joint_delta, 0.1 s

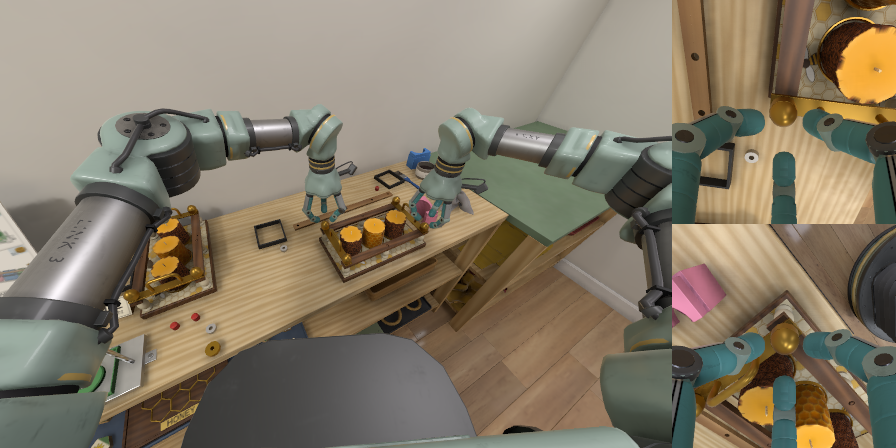R joints 101 46 -103 89 -114 101 59, 544 -293 119, 0 0 -100, -68 73 0, 33, tips 0 -24 147, 21 12 146, -21 12 146. L joints 101 5 -106 69 -104 97 -88, 568 -5 125, 0 0 -100, -50 -87 0, 32, tips 0 24 146, 21 -13 146, -21 -12 146. Torso joints 335. Base. Head -4 45. Camera 108 -7 552, 70 -4 -71, -6 -100 0

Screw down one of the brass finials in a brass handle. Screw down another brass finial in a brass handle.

R506499500498502506496501t500500500i500500500m500501500 L500500500499500500500499t500500500i500500500m500500500 B500500500
